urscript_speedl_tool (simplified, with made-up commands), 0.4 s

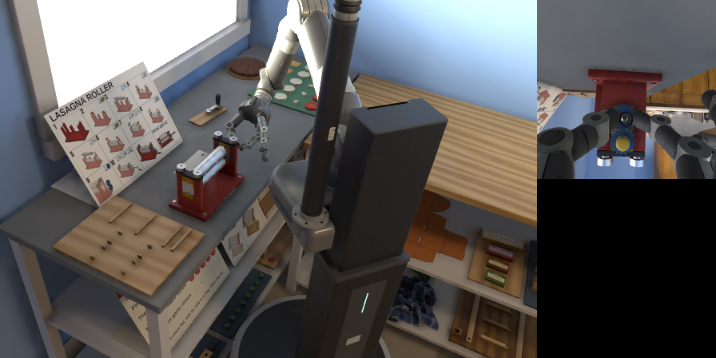R -25 929 1369, -37 46 -81, 91 0 -41, 12, tips 0 -19 175, 30 94 176, 0 16 178, -30 93 177. Base. Camera 1870, 5 62 79, 100 -8 0

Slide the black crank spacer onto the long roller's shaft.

speedl(in_tool([-0.011, -0.001, 0.020, 0.00, 0.00, 0.00]), a=5)
rq_move(255)
set_thumb([0.000, 0.000, 0.000])
set_index([0.000, 0.000, 0.000])
set_middle([0.000, 0.000, 0.000])
set_ring([0.000, 0.000, 0.000])
set_base([0.000, 0.000, 0.000])
